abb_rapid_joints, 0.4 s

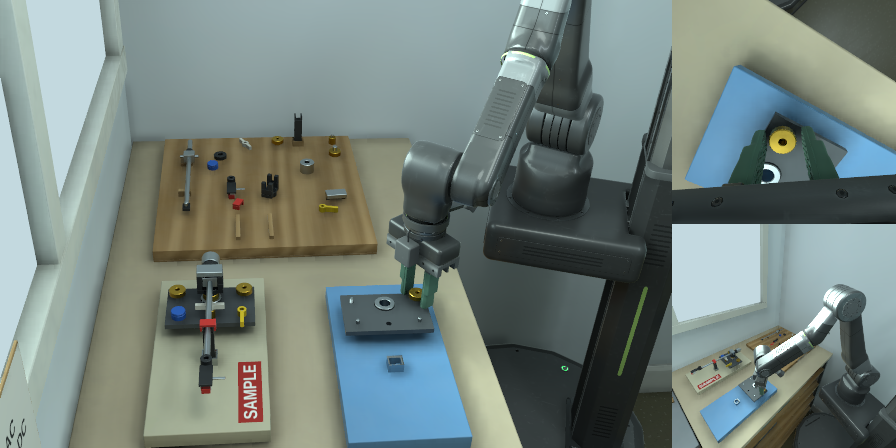R joints -74 40 87 0 53 -159, 258 458 70, 0 -1 -100, -81 59 -1, 34. Torso joints 462. Base. Camera 162 1512 888, 18 -81 -55, -97 -24 4
MoveAbsJ [-74.2,40.1,87.4,-0.3,52.6,-159.4], vmax, fine, tool0;
g_MoveTo 34.2;
Set_torso [462.1];
Set_base [0.0,0.0,0.0];

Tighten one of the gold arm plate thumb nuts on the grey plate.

MoveAbsJ [-74.2,40.0,87.5,-0.3,52.6,-165.5], vmax, fine, tool0;
g_MoveTo 0.2;
Set_base [-0.1,0.0,0.0];
